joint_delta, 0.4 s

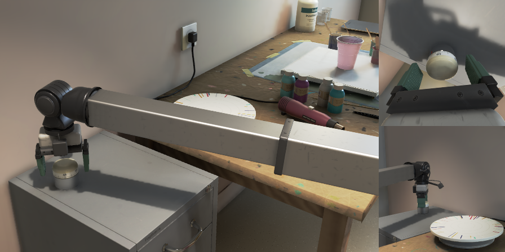R joints -39 93 345 398 0 -93 60, 942 801 33, 0 0 -100, -37 -93 0, 94. Camera -50 1068 669, 74 -47 -47, -54 -84 0

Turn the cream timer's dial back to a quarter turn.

R500528503502500472500500
